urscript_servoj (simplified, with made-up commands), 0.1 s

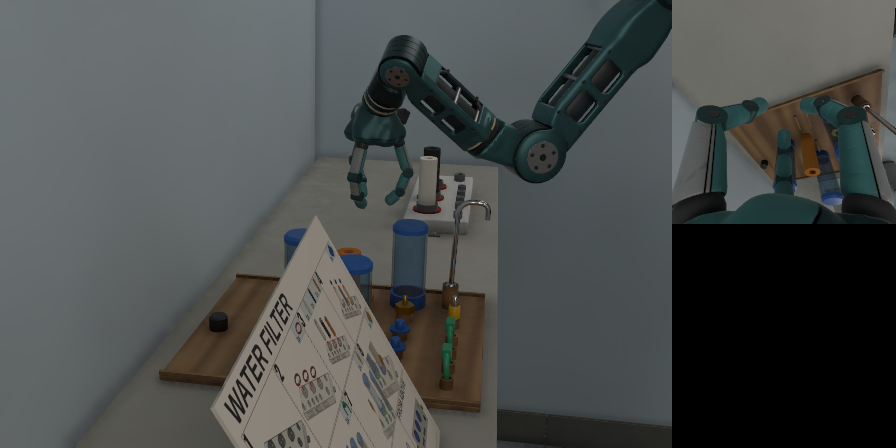R joints -36 31 100 -43 -110 -128, 487 204 153, 3 0 -100, -78 62 -3, 45, tips 0 -31 152, 26 15 153, -27 15 153. Torso joints 698. Base. Camera -17 1489 554, 38 -87 -31, -91 -41 1
servoj([-0.6266, 0.5340, 1.7506, -0.7442, -1.9223, -2.2349])
rq_move(178)
set_thumb([0.000, -0.031, 0.152])
set_index([0.026, 0.015, 0.153])
set_middle([-0.027, 0.015, 0.153])
set_torso([0.698])
set_base([0.000, 0.000, 0.0000])

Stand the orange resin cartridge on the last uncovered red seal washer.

servoj([-0.7469, 0.6232, 1.5758, -0.7691, -1.9202, -2.1050])
rq_move(177)
set_thumb([0.000, -0.030, 0.152])
set_index([0.026, 0.016, 0.153])
set_middle([-0.027, 0.016, 0.152])
set_base([0.000, 0.000, 0.0004])
